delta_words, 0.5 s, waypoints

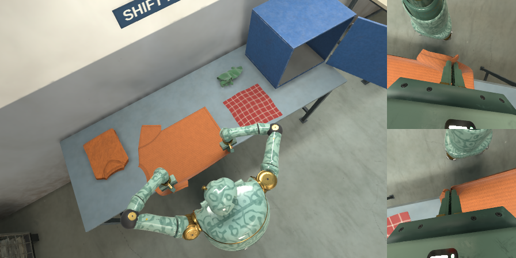R 94 1477 447, 11 97 -21, -87 -1 -49, 3. L -293 1406 170, 15 95 -26, -87 1 -49, 4. Base. Camera 1547, -10 92 39, 99 11 0

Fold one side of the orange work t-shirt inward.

R left 15 up 20 away 26 tipnear 5 tipright 3 L left 29 up 41 away 55 tipaway 0 close 3
